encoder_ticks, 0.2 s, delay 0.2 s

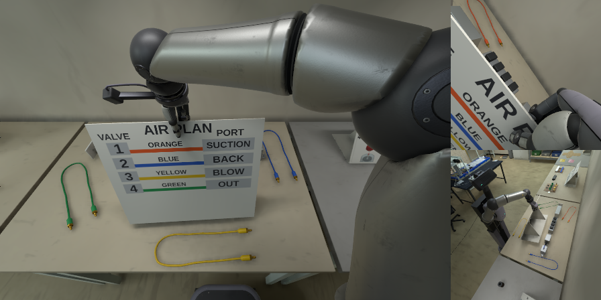R joints 147 2 58 85 -50 -66 60, 451 116 1195, -23 -2 -97, 97 9 -23, 0, tips 12 32 104, 17 42 105, 4 42 103, -9 37 47. Torso joints 822. Base. Head 0 49. Camera 130 0 1493, 66 0 -75, 0 -100 0
3717,2071,2710,3017,1478,1298,2731,0,12,32,104,17,42,105,4,42,103,-9,37,47,822,0,0,2048,2049,2602

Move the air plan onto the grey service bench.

3723,2068,2721,2989,1512,1250,2728,0,14,51,96,16,28,99,4,36,100,-9,37,47,822,0,0,2048,2050,2602
